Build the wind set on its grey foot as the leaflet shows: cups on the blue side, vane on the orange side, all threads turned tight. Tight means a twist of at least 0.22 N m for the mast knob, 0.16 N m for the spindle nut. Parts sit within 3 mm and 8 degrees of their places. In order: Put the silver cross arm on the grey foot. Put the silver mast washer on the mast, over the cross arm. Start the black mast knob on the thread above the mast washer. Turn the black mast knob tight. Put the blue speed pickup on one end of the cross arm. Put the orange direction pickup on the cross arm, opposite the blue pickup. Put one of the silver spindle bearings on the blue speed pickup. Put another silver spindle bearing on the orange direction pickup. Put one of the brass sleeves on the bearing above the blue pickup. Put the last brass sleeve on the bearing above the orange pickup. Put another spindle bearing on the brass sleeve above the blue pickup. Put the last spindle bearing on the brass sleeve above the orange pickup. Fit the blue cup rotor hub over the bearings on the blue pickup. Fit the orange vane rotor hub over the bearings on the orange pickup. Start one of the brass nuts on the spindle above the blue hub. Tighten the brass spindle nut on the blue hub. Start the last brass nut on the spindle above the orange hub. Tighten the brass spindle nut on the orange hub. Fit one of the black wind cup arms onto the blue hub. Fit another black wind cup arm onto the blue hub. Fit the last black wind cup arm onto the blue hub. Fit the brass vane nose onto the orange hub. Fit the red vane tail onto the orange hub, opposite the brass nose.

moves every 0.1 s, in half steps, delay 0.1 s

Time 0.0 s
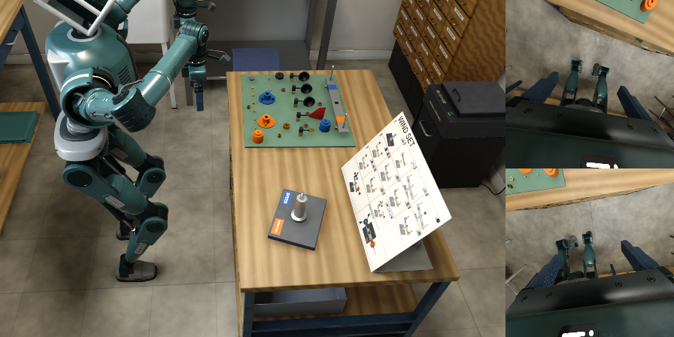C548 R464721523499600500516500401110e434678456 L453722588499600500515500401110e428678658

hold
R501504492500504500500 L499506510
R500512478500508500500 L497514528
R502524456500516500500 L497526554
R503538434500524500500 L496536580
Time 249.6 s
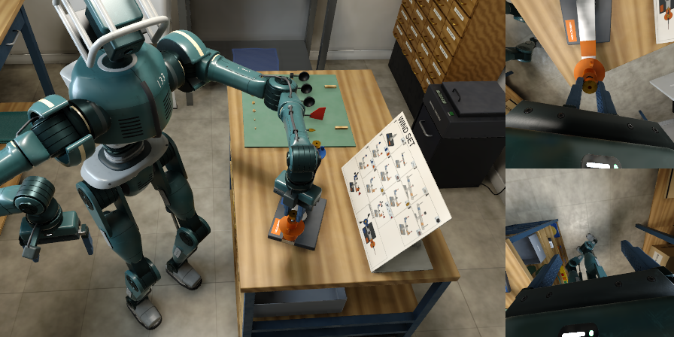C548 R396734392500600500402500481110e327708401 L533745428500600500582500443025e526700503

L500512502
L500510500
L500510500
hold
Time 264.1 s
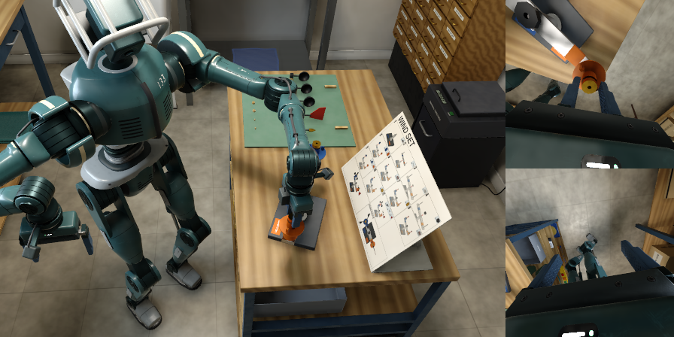C548 R396734392500600500402500481110e328708400 L534748429500600500541500409035e526701503

L500500500500392500500
L500498500500398500500
L500500500500434500500
L500500500500474500500
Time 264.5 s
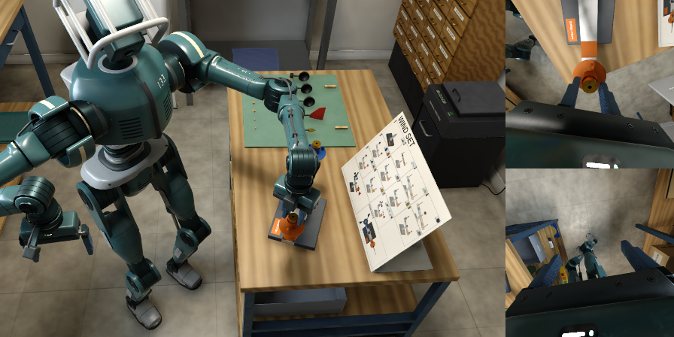C548 R396734392500600500402500481110e328708400 L534748429500600500592500460035e526702503

hold
hold
hold
L500500500500500500465
hold
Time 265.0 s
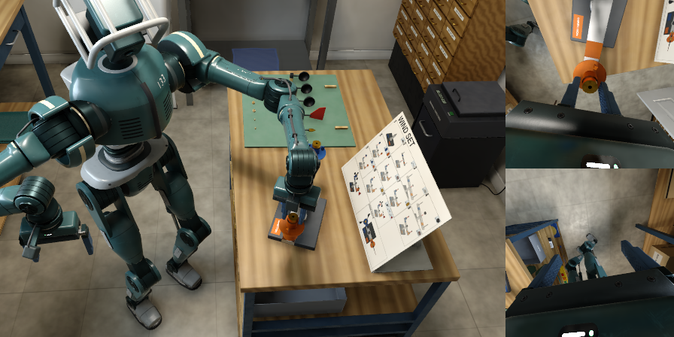C548 R396734392500600500402500481110e328708400 L533748429500600500593500464035e526702503

hold
L500500500
hold
hold
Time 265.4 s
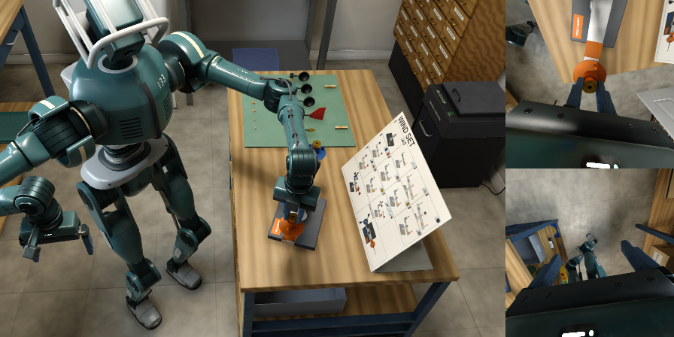C548 R396734392500600500402500481110e328708400 L533748429500600500593500464024e526702503

L500500500500524500500
L500500500500566500500e502492504
L500500500500596500500
L500500500500606500500
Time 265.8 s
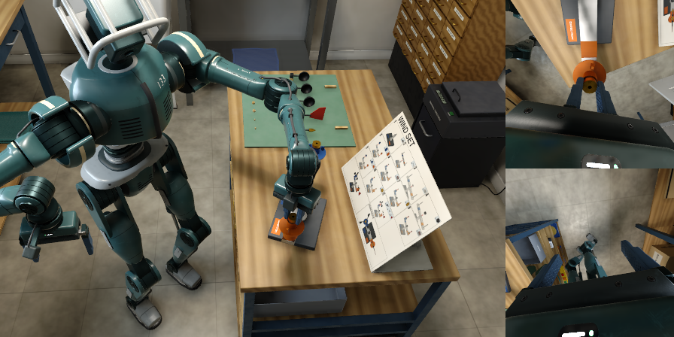C548 R396734392500600500402500481110e328709400 L533748429500600500572500431024e526701503

L500500500500608498500
L500500500500610498500
L500500500500610498500e502490500
L500500500500608498500
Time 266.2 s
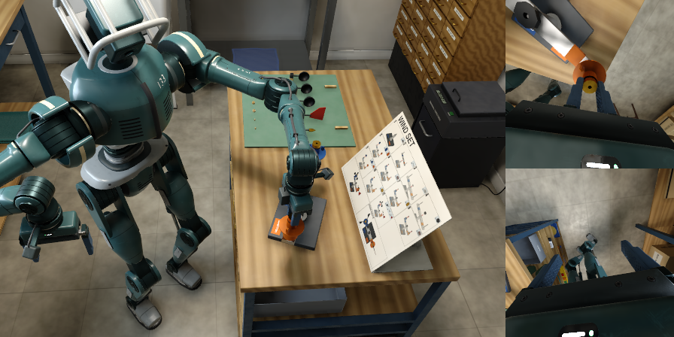C548 R396734392500600500402500481110e328709400 L533748429500600500502500400024e526700503

L500500500500608498500
L500500498500608498500
L500500498500610498500
L500500498498610498500
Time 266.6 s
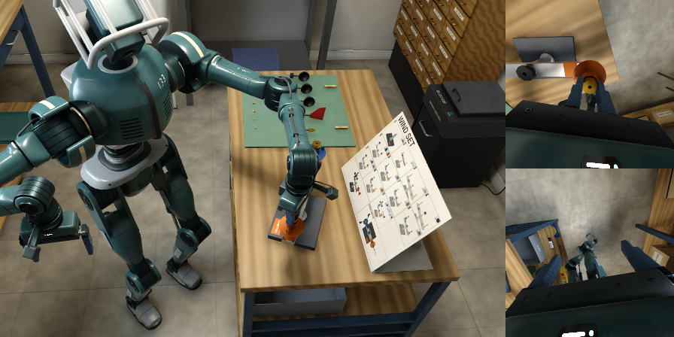C548 R396734392500600500402500481110e328709400 L533748429499600501431500428024e526700503

L500500498498608498500e504492502
L500500498498608498500
L500500498500608498500
L500498498500610498500
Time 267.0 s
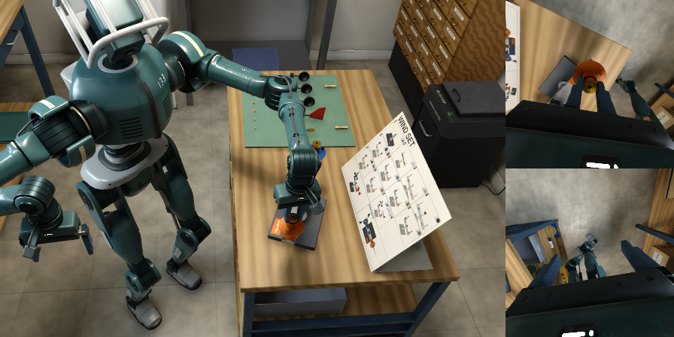C548 R396734392500600500402500481110e328708400 L533748429499600501400499497024e526700503

L500498498498610498500
L500498498498608498500e504496502
L500498498498608496500
L500498498498610496500
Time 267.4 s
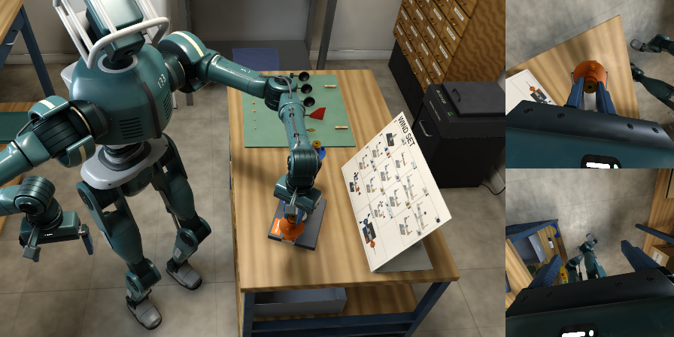C548 R396734392500600500402500481110e328708400 L534748429499600501427499569024e526699503

L500498498498610498500
L500498498498608498500e502494500
L500498498498608498500
L500498498498608498500
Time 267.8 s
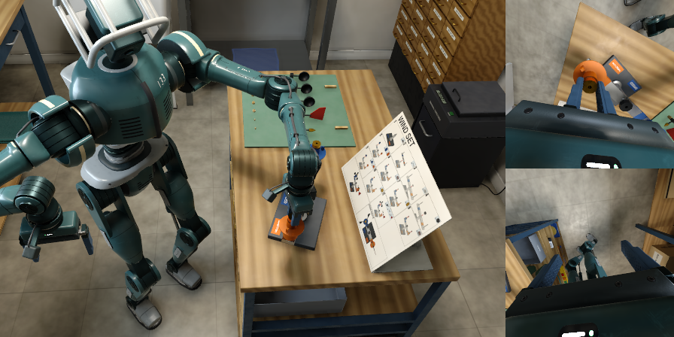C548 R396734392500600500402500481110e327708400 L534748429499600501497499600024e526699503

L500498498498608498500
Re498500500 L500498500498610498500e502494502
L500498500498610498500
L500498500498608498500
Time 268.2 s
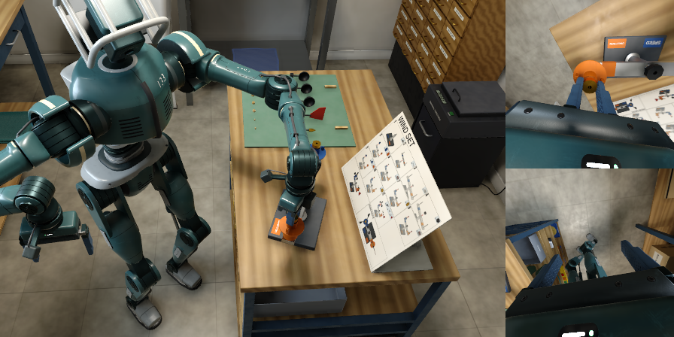C548 R396734392500600500402500481110e327708400 L534748429500600500569500573024e526699503

L500498500500584498500
L500498500500544500500
hold
hold
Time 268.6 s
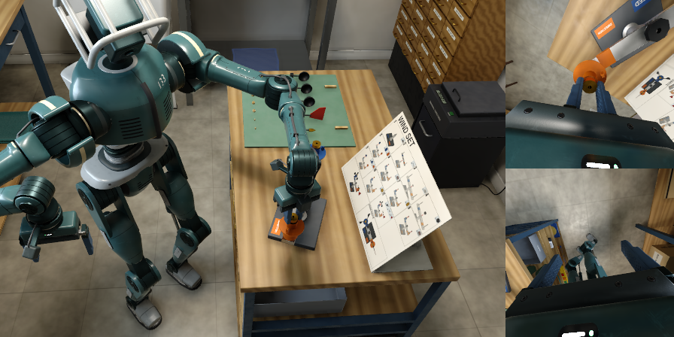C548 R396734392500600500402500481110e327708400 L534748429500600500591500541024e526699503

hold
hold
L500498500500500500511
hold
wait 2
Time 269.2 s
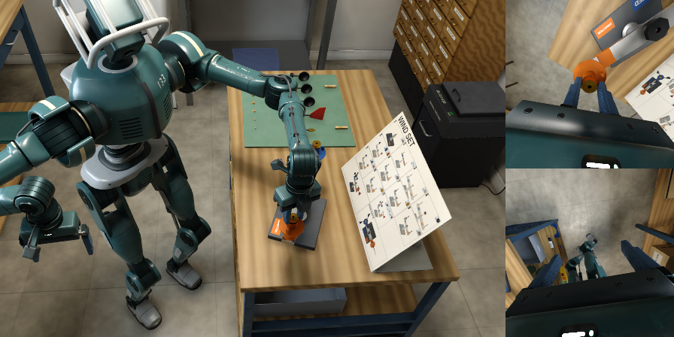C548 R396734392500600500402500481110e327708400 L534748429500600500591500541035e526699503

L500502500500492500500
L500502500500456500500
L500500500500416500500e500498504
L500500500500396500500
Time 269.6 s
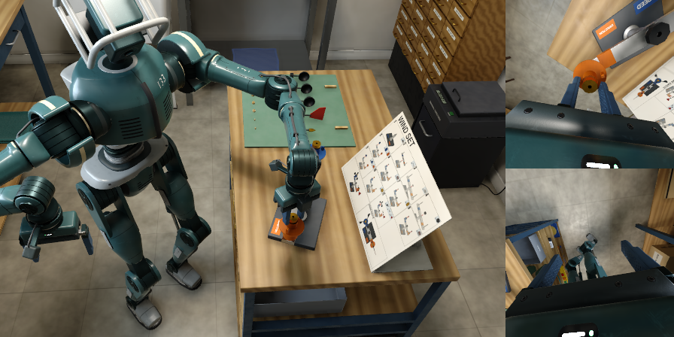C548 R396734392500600500402500481110e327708400 L534748429500600500581500559035e526699503

L500500500500392500500
L498502500500392502500e498500500
L500500500500392502500
L500498500500390500500
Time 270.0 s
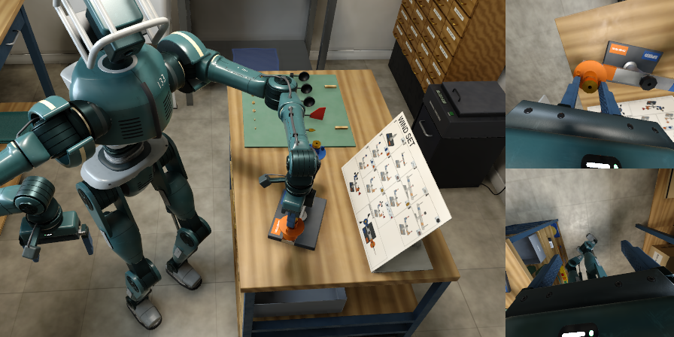C548 R396734392500600500402500481110e327708400 L533748429500600500516500599035e526699503

L500500500500390500500
L500500500498392502500e502500502
Re502508498 L500500500500392502500
L500500500500392502500e500498500
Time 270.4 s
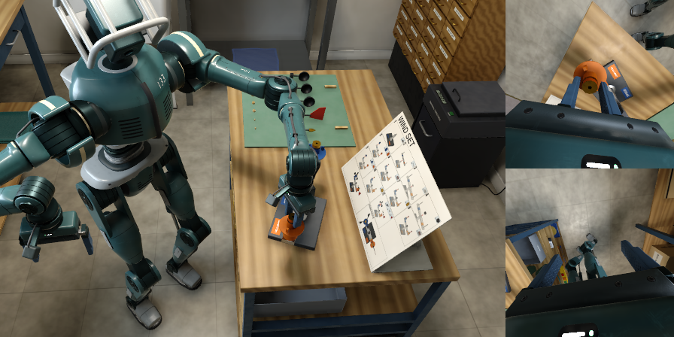C548 R396734392500600500402500481110e328708400 L534748429500600500441500581035e526699503

L500502500500392500500
L502498500500390500500
L500500502500390502500e502502500
L500500500500392502500
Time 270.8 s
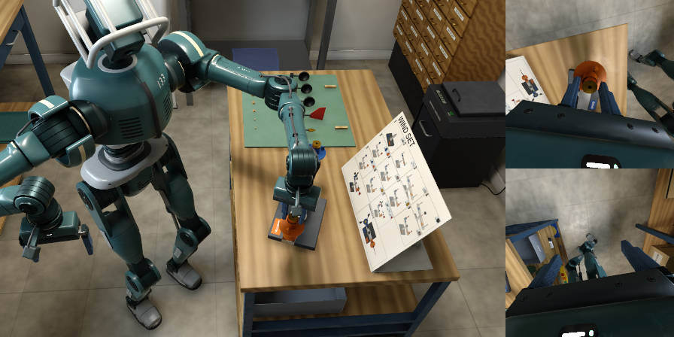C548 R396734392500600500402500481110e328709400 L534748429500600500401500516035e526700503

L500500500500392502500
L500500500500392502500e502498500
L500500500500392500500
L500500500500390500500
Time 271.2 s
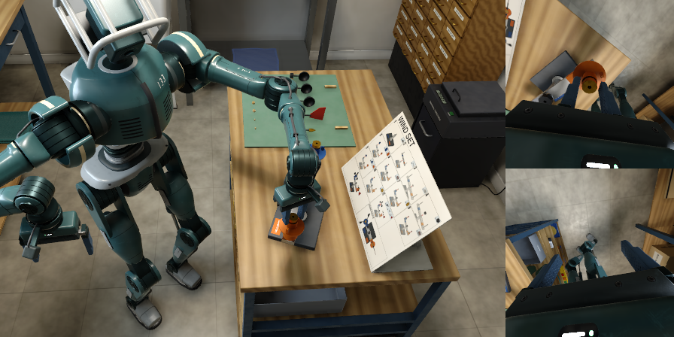C548 R396734392500600500402500481110e328709400 L534748429500600500419500442035e526700503

L498500500500390502500
L500500500500392502500e500500500
L500500500500392500500
L500500500500392500500
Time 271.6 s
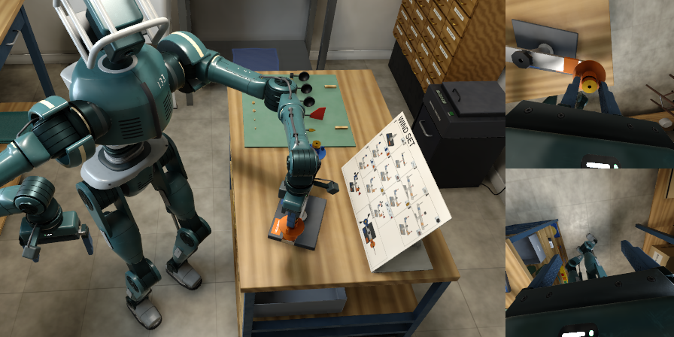C548 R396734392500600500402500481110e328708400 L534748429500600501484500401035e526700503

L500502500498390502500
L500502500498390502500e502502500
L500500500500392500500
L500498500500392500500
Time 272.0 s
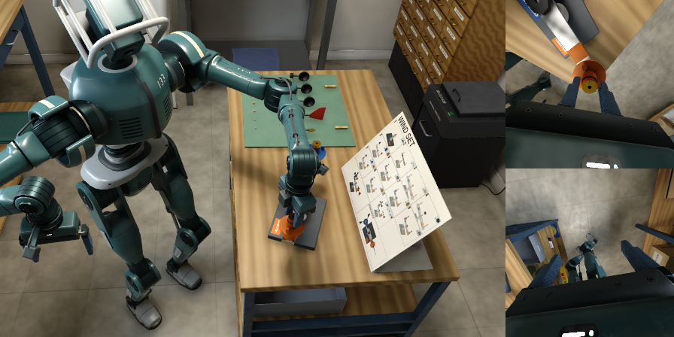C548 R396734392500600500402500481110e328709400 L533748429500600500559500419035e526701503

L500500500500398502500
L500500500500434502500e500500500
L500500500500474500500
hold
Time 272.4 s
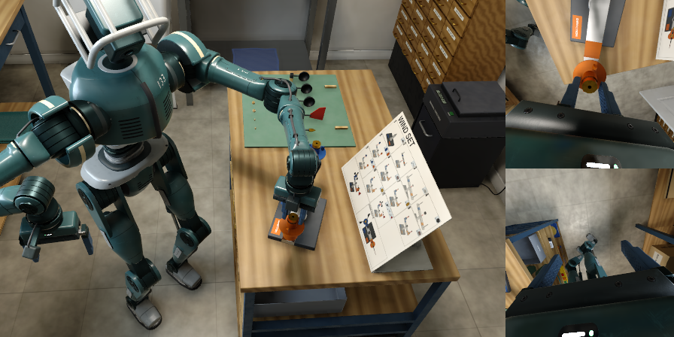C548 R396734392500600500402500481110e328709400 L533748429500600500594500465035e526701503

hold
L500500500500502500465
hold
L500500500
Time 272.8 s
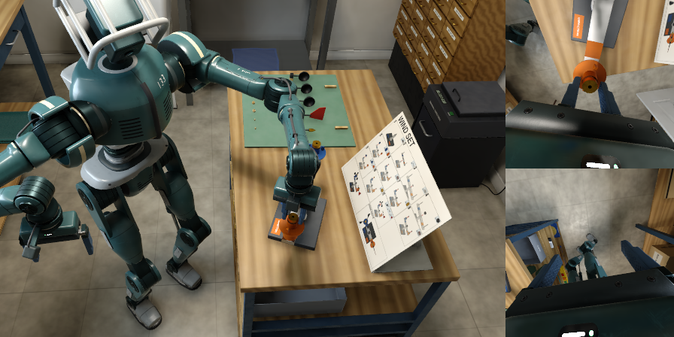C548 R396734392500600500402500481110e328709400 L533748429500600500594500465026e526701503

hold
L500500500500506500500
L500500500500544500500
L500500500500584500500
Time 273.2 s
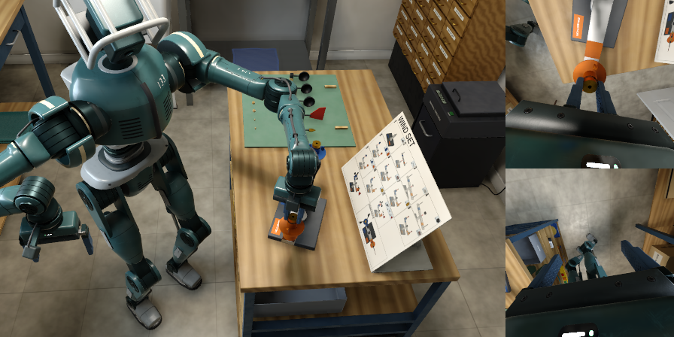C548 R396734392500600500402500481110e328709400 L533748429500600500592500461024e526701503

L500500500500604498500e502492504
L500500500500608498500
L500500500500608498500
L500500500500608498500
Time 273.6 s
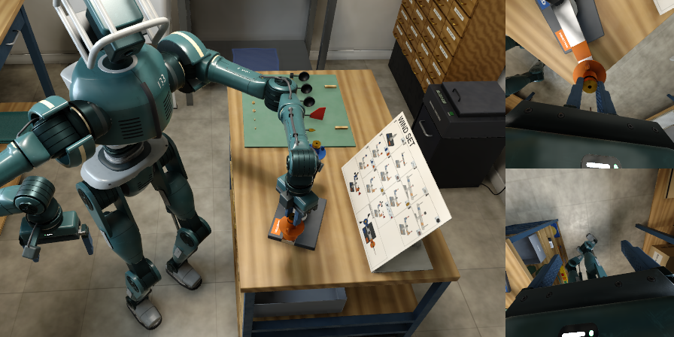C548 R396734392500600500402500481110e328709400 L533748429500600500541500409024e526701503

L500500500500610498500
L500500500500610498500e502492500
L500500498500610498500
L500500498500608498500
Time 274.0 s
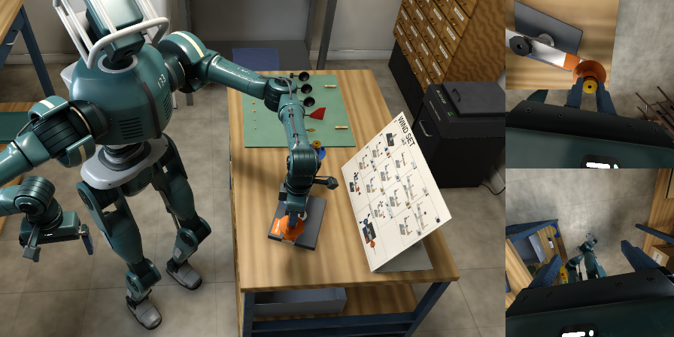C548 R396734392500600500402500481110e328709400 L533748429499600501464500407024e526700503

L500500498498608498500
L500500498498610498500
L500500498498610498500e504494502
L500500498500608498500
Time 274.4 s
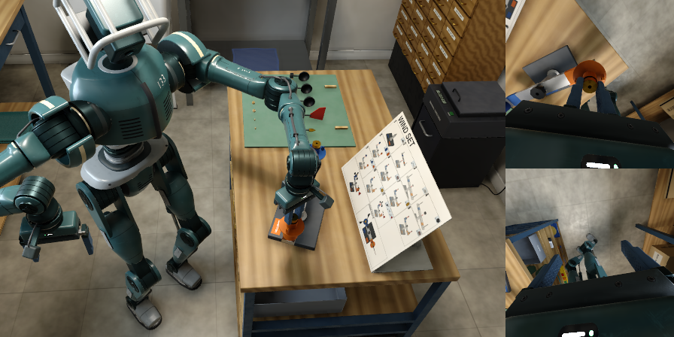C548 R396734392500600500402500481110e328709400 L533748429499600500409500459024e526700503

L500500498500608498500
L500498498498610498500
L500498498498610498500
L500498498498610498500e504496502
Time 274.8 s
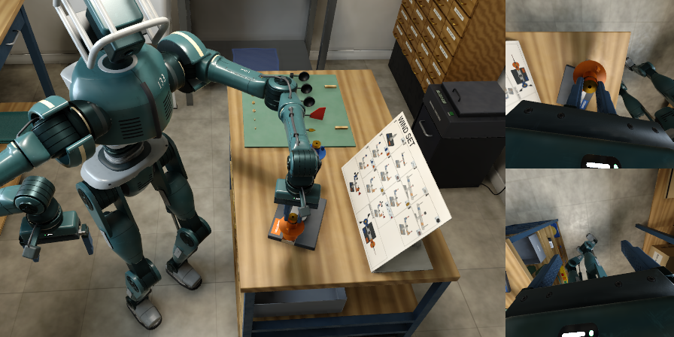C548 R396734392500600500402500481110e328709400 L534748429499600500407499536024e526700503

L500498498498608498500
L500498498498608498500
L500498498498608496500e502496502
L500498498498610498500
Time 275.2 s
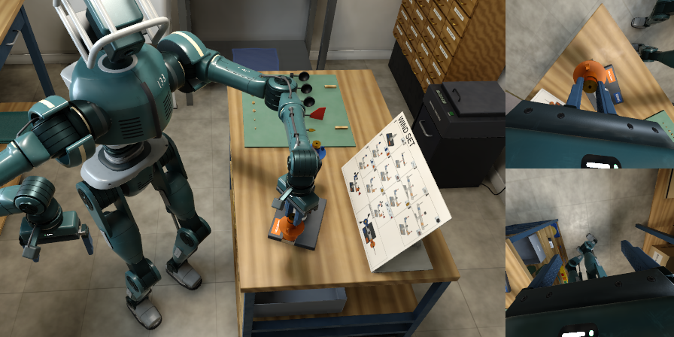C548 R396734392500600500402500481110e328708400 L534748429499600501459499591024e526699503

L500498498498610498500
L500498498498610498500
Re498500500 L500498500498608498500e502494504
L500498500498608498500
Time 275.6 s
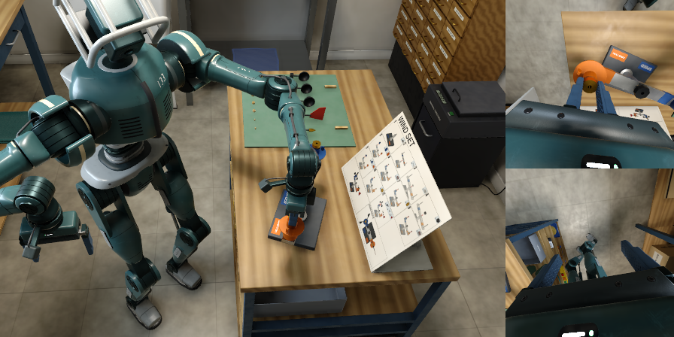C548 R396734392500600500402500481110e327708400 L534748429500600501536499593024e526699503

L500498500498608498500
L500498500500602498500
L500498500500566500500
L500498500500526500500
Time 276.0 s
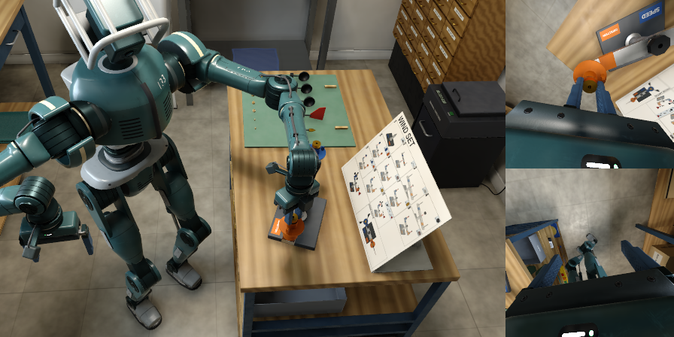C548 R396734392500600500402500481110e328708400 L534748429500600500589500545024e526699503

hold
hold
hold
L500498500500500500511
hold
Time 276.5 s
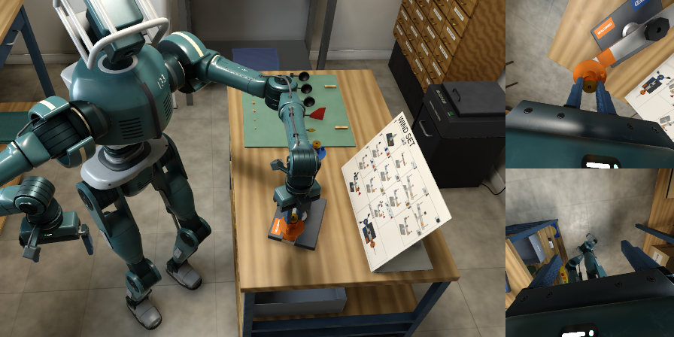C548 R396734392500600500402500481110e328708400 L534748429500600500591500541025e526699503

hold
hold
L500502500500492500500
L500502500500456500500e500496500
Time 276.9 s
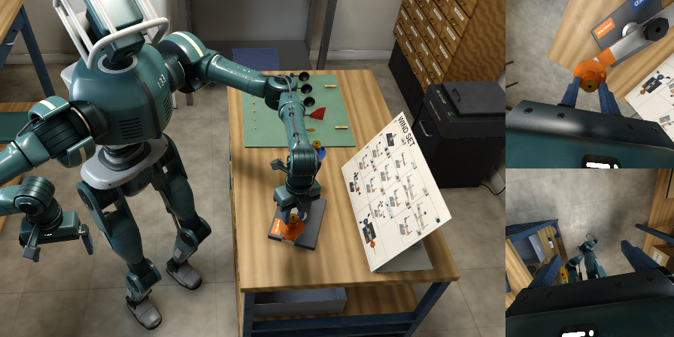C548 R396734392500600500402500481110e328708400 L534748429500600500590500543035e526699503

L500500500500416500500
L500500500500396500500
L500502500500392502500e500502504
L500500500500392502500
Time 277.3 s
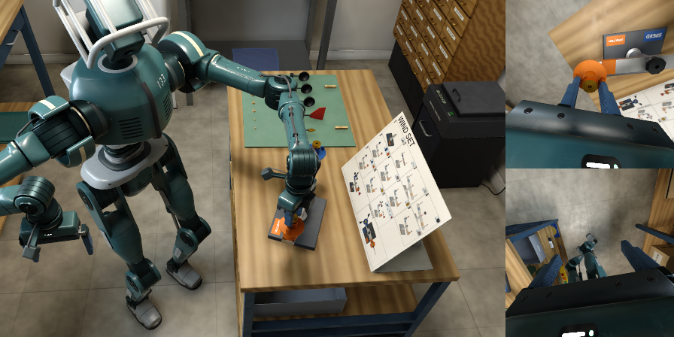C548 R396734392500600500402500481110e327708400 L533748429500600500544500590035e526699503

L500498500500392500500
L498500500500392500500e502500500
Re502506498 L500500500500390502500
L502500500500390502500
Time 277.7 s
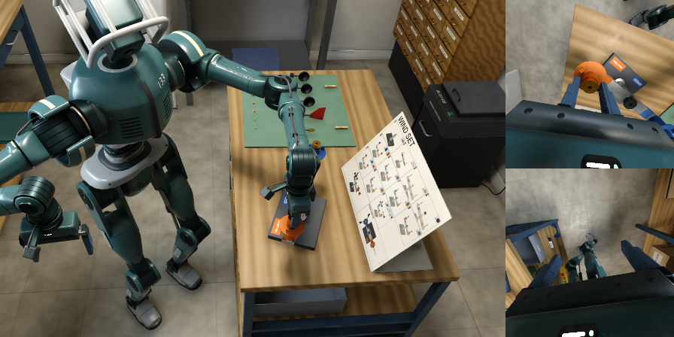C548 R396734392500600500402500481110e327708400 L533748429500600500468500595035e526699503

L500500500500392502500e502500500
L498500500500392500500
L500500500500390500500
L500502500500392502500e502500500
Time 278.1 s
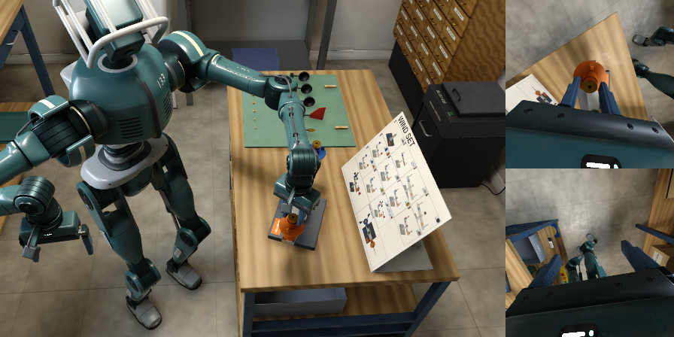C548 R396734392500600500402500481110e328708400 L533748429500600500410500544035e526700503

L500500500500392502500
L502498500500390500500
L500500500500390500500
L500500500500392502500e502500502
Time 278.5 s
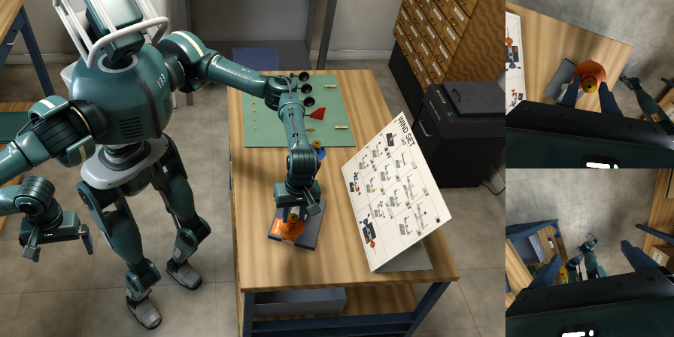C548 R396734392500600500402500481110e328708400 L534748429500600500406501467035e526700503

L500500500500392502500
L500500500500392502500
L498500500500398500500
L500500500500434500500
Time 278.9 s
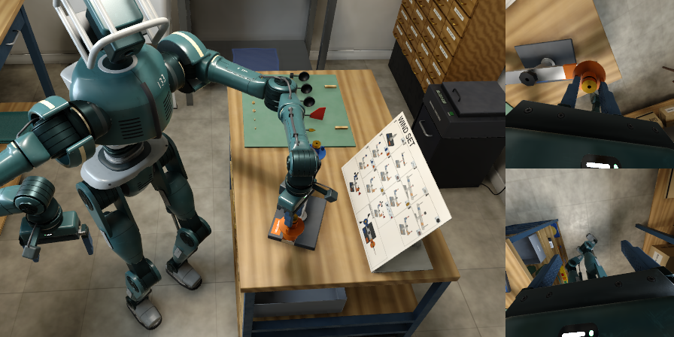C548 R396734392500600500402500481110e328708400 L533748429500600500454500411035e526700503

hold
hold
hold
L500500500500500500465
hold
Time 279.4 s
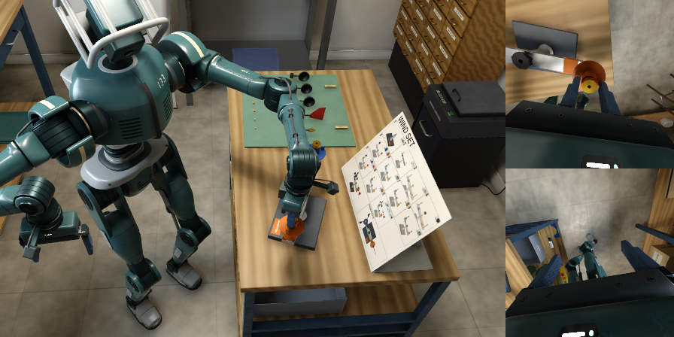C548 R396734392500600500402500481110e328708400 L534748428500600500465500406035e526701503

hold
hold
hold
hold
L500500500498524500500e503494506
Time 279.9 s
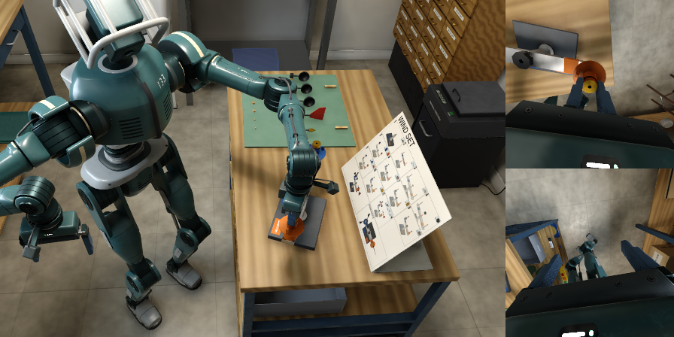C548 R396734392500600500402500481110e328708400 L534748429500600501465501406024e526701503

L500500500498568500500
L500500500500600500500
L500500500500610498500
L500500500500610498500e502496500
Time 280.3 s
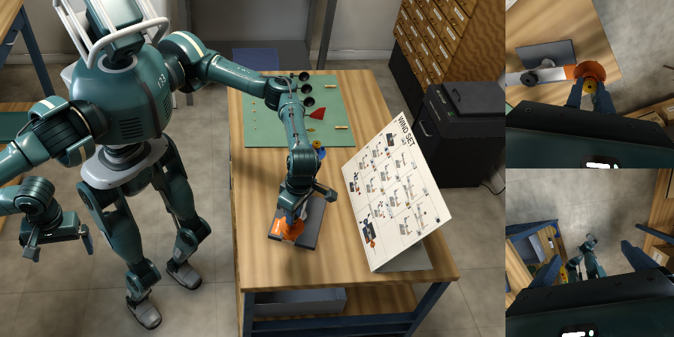C548 R396734392500600500402500481110e328708400 L534748429500600500423500436024e526700503

L500500500500612498500
L500500500500612498500
L500500500500612498500
L500500500500612498500e502496500
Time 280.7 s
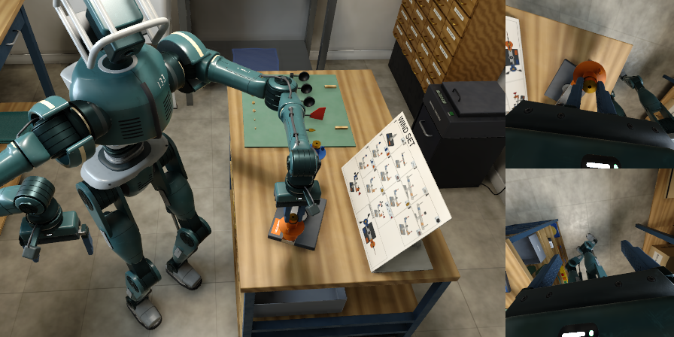C548 R396734392500600500402500481110e328708400 L533748429499600500401499510024e526700503

L500500500500612498500
L500500500498612498500
L500500500498612496500e504496502
L500500500498612496500
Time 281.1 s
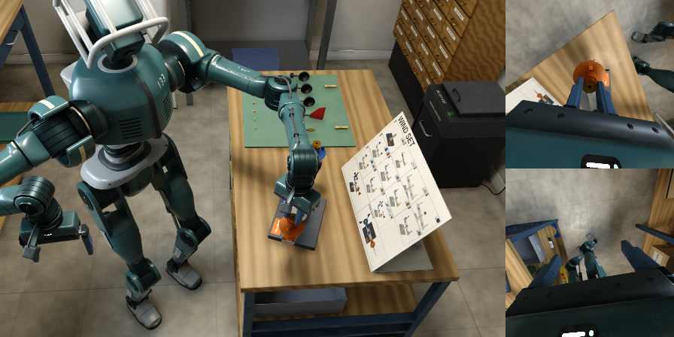C548 R396734392500600500402500481110e328708400 L533748429499600500439499579024e526699503

L500500500498612498500
L500500500500600498500
L500500498500580498500
Re498500500 L500500498498564498500e502494502
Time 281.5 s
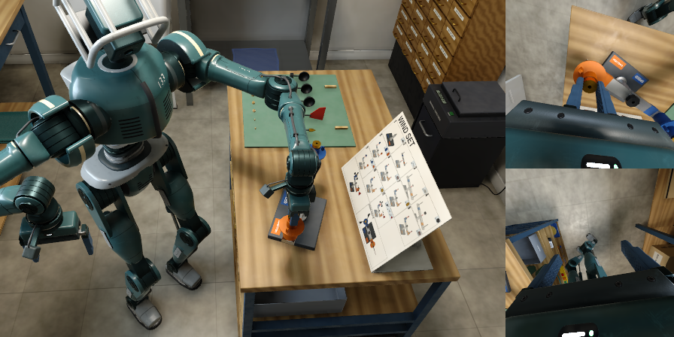C548 R396734392500600500402500481110e327708400 L533748429500600501509499600024e526699503

L500500498498560498500
L500500498500560498500
L500500498500560500500
L500500498500560500500
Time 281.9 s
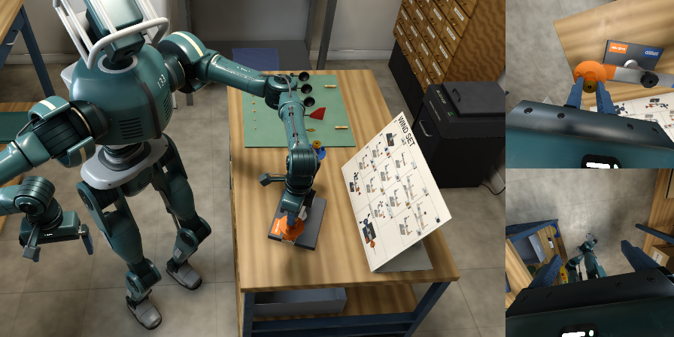C548 R396734392500600500402500481110e327708400 L533748429500600501549499587024e526699503

L500500500500560500500
L500500500498548500500
L500500500498526500500
hold
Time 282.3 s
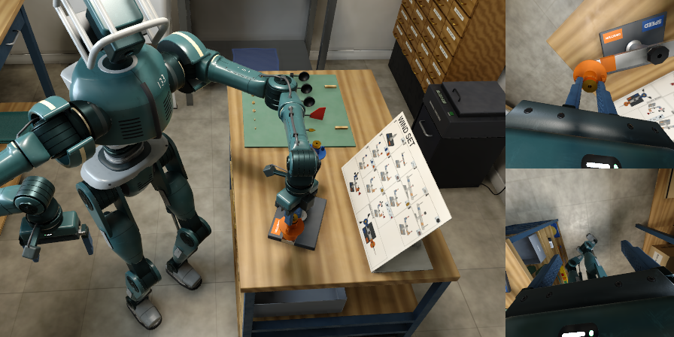C548 R396734392500600500402500481110e327708400 L534748429500600500576500565026e526699503

hold
L500500500500502500510
L500500500500502500509
hold
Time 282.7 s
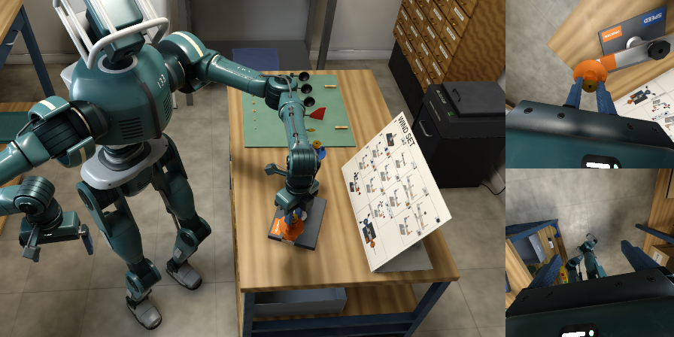C548 R396734392500600500402500481110e327708400 L534748429500600500577500564032e526699503

hold
L500496500
L500480502
L499462506500496500500
